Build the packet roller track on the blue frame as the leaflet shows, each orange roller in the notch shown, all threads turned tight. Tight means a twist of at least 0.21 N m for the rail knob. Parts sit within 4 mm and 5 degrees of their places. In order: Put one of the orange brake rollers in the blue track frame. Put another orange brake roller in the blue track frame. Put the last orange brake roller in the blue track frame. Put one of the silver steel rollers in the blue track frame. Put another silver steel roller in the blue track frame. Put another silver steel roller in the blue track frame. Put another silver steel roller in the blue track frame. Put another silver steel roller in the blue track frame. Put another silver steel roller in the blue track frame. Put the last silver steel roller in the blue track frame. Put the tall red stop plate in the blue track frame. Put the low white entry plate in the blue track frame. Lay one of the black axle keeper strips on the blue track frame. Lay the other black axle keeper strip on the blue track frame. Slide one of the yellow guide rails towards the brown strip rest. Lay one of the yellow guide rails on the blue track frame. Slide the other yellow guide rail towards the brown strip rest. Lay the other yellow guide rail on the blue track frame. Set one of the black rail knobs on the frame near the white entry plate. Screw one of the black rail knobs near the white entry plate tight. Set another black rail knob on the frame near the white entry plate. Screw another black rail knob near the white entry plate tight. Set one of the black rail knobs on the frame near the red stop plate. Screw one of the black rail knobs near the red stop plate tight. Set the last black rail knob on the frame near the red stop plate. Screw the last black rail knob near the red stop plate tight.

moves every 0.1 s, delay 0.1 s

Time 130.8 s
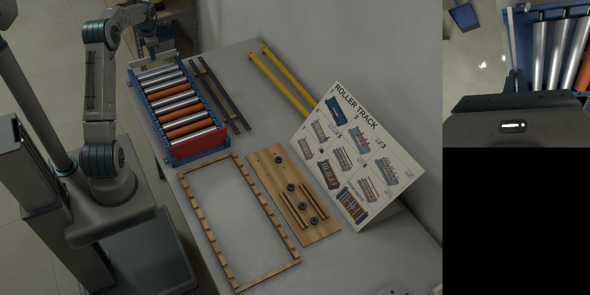C552 R424772580501600500544500410005e405683499

R500506499
R500506499
R500506499
R500506500
R500506500
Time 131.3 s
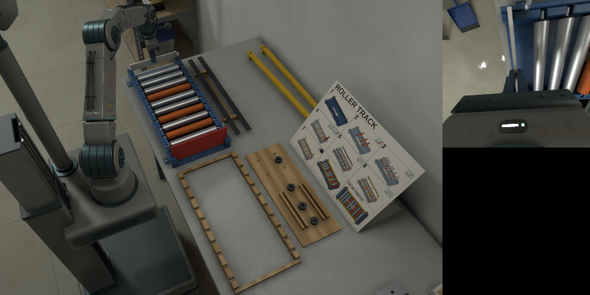C552 R424775580501600500544500410005e405683500

R500505500
R500505500500499501500
R500505500
R500506500500500500500
R500506500
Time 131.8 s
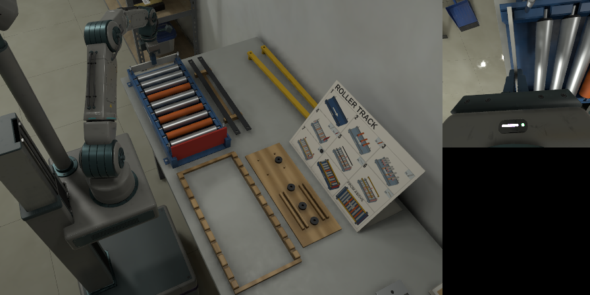C552 R424778580500600500544500410005e406685500

R500506499
R500506499
R500506499
R500506500
R500504500
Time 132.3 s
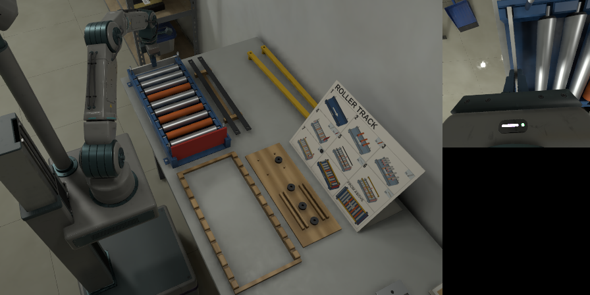C552 R424781580501600500544500410005e406686501

hold
hold
R500500500500500500517
hold
hold
hold
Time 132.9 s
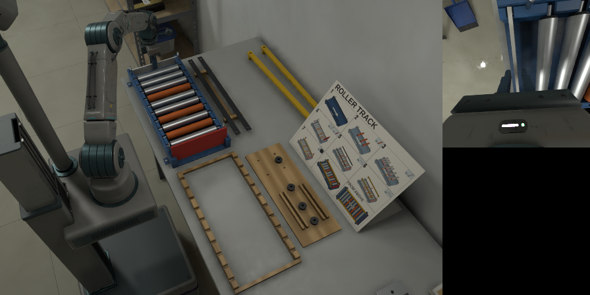C552 R424782580501600500544500410022e406687502

R500496500
R500488500
R501475499
R501463499e497487491
R504458496500498500500
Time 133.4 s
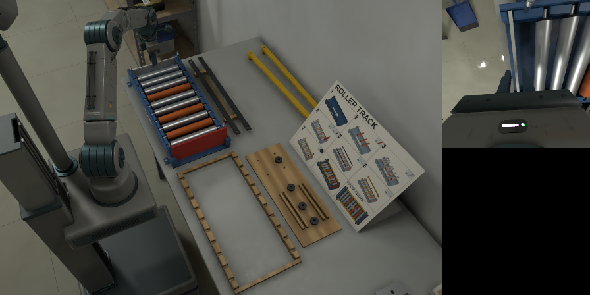C552 R424776580501600500544500410022e406685500

R509461491500495500500
R518471484500491500500
R525483478499487500500
R530493472499483500503
R535498468500481500500
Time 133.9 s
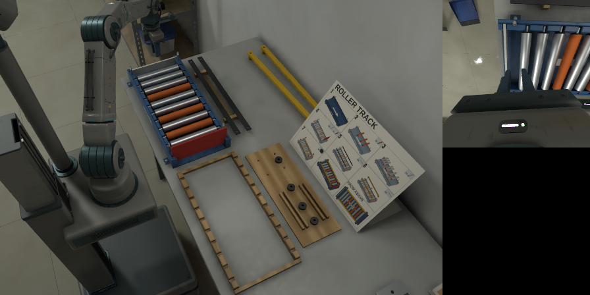C552 R432761573501600500557499418024e408675493

R538499466500480500500
R538499466500480500500
R538500466499480500500
R537500465499480500500
R537500466500480500500
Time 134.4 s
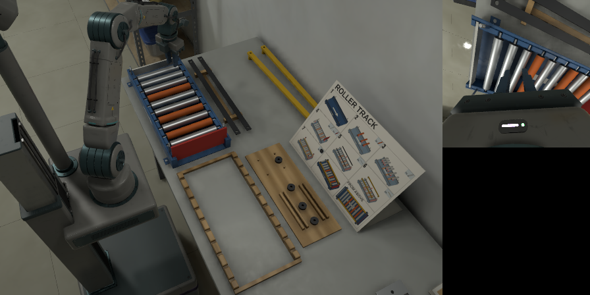C552 R450761556500600500582500443025e418666482

R537500466500480500500
R538500466500480500503
R537500466500480500500
R537499466500480500500e514493484
R537499466499480500500
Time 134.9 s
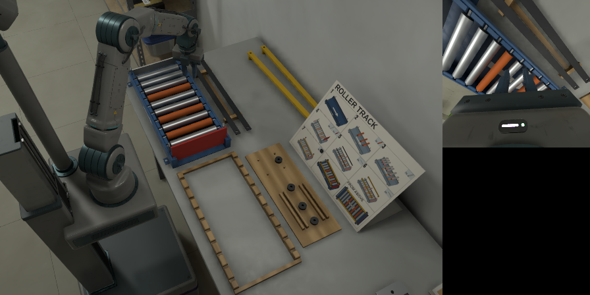C552 R469761538500600500597500475028e428660472

R537500466499480499500
R538500466500481499500
R538500465500480500503
R538500466500480500500
R537500466500480500500
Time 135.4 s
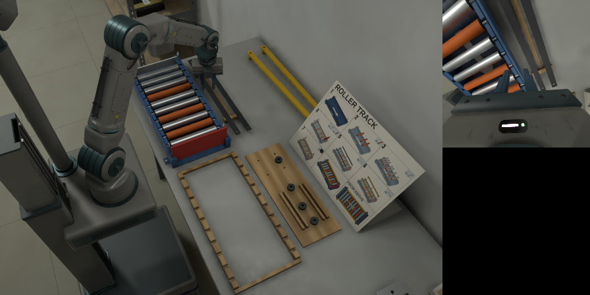C552 R488761520500600500600500510031e436658464

R536499467500480500500
R534501469500482500500
R529505474500485500500
R520509482500489500500
R512512489499494499500
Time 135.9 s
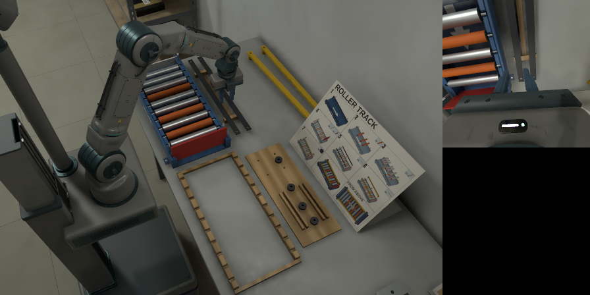C552 R505762505500600500592500540031e445658458

R505512495499497499500
R502508499
hold
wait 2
R500500499
hold
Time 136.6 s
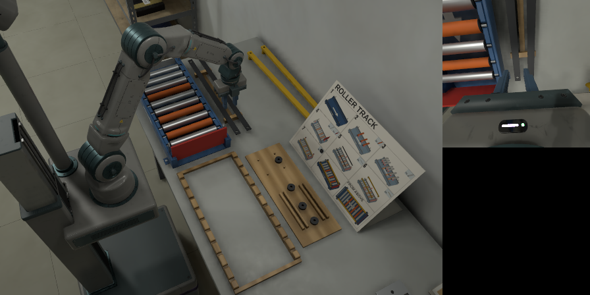C552 R507766503501600499590500544031e448660458

hold
hold
R496501507
R492503515
R487505526
R483506534
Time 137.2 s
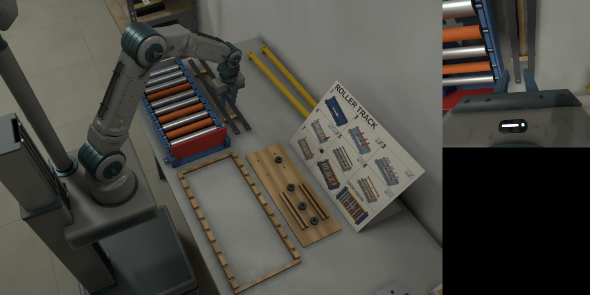C552 R505767507501600499590500543031e448660459

R479507542
R477508547
R477510548e494515528
R477512546e494516529
R481518538e497517526
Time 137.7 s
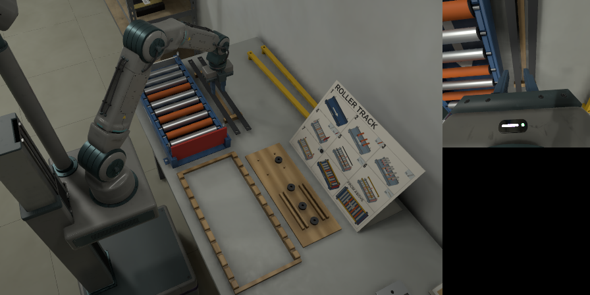C552 R493772532501600499590500544031e445667473

R486524528e500517522
R492528517501500501500e503516517
R496527509
R498523503
R499519501
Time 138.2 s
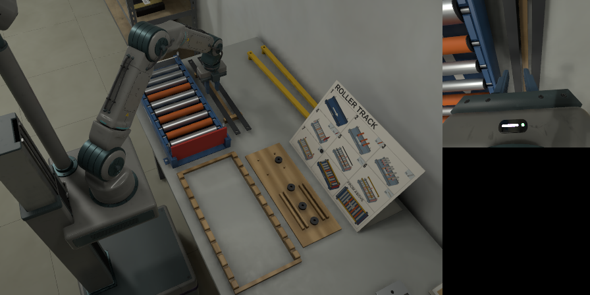C552 R489783540500600499590500544031e446674481

R500511500
hold
hold
R500500500500500500478
R500500500
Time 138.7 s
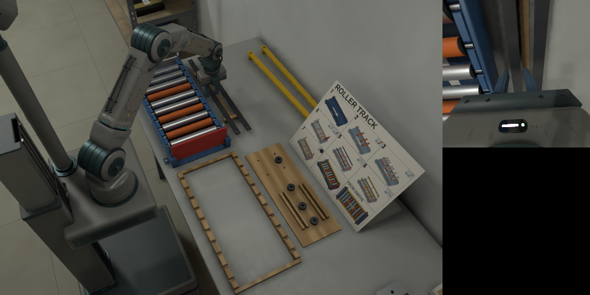C552 R489787540500600499590500544031e447676483

hold
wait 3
R500492500
R500483500
R500470500
R499461499
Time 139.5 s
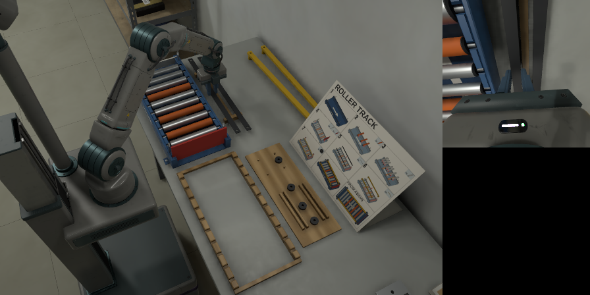C552 R489784540500600499590500544020e447675482

R497455498
R493454496
R487464493
R481476491
R476491488
